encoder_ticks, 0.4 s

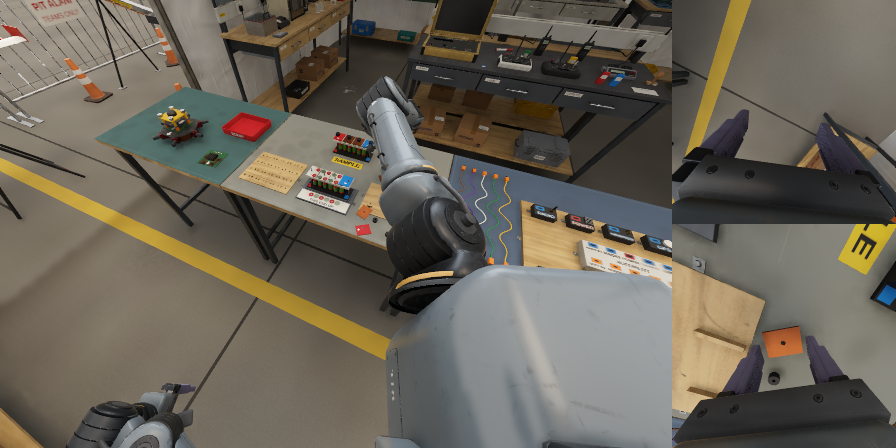R joints 113 75 111 60 54 26 -66, 7 -827 32, 0 0 -100, 25 -97 0, 60. L joints 28 -8 -29 79 22 -108 9, 534 30 20, 0 0 -100, 0 100 0, 94. Torso joints 443. Base. Head -85 55. Camera 166 -72 715, 5 -57 -82, -100 -8 0
3339,2896,3307,2730,2657,2340,1293,60,2363,1955,1718,2945,2296,818,2145,94,443,0,0,2048,1077,2677

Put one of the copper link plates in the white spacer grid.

3323,2922,3368,2714,2609,2357,1265,60,2363,1955,1718,2945,2296,819,2145,94,443,0,0,2048,1078,2676
